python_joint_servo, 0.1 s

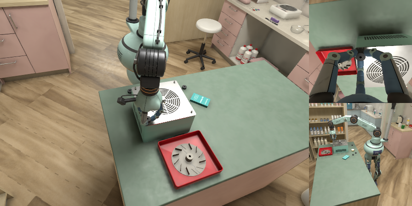R joints 112 59 51 4 71 -167, -255 -629 1010, 0 0 -100, 59 81 0, 19, tips 0 -16 146, 14 9 146, -17 9 146. Torso joints 318. Base. Camera -414 -1019 1560, 29 61 -74, 93 -35 7
arm.servo_j([1.952, 1.029, 0.895, 0.068, 1.246, -2.918])
arm.gripper.move(0.019)
arm.move_thumb(0.000, -0.016, 0.146)
arm.move_index(0.014, 0.009, 0.146)
arm.move_middle(-0.017, 0.009, 0.146)
torso.move(0.318)
base.move(0.000, 0.000, 0.000)

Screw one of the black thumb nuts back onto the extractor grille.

arm.servo_j([1.952, 1.029, 0.899, 0.068, 1.242, -2.918])
arm.gripper.move(0.004)
arm.move_thumb(0.000, -0.006, 0.141)
arm.move_index(0.000, 0.003, 0.138)
arm.move_middle(-0.001, 0.001, 0.137)
base.move(0.000, 0.000, 0.001)
